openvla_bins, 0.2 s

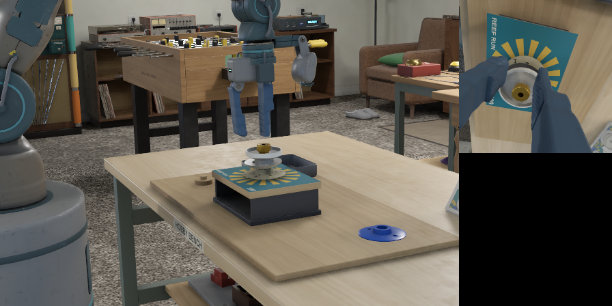R 65 -46 1536, 6 98 18, 95 -11 29, 35. Camera 460, -4 -97 -22

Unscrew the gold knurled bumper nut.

136 132 108 136 167 140 98
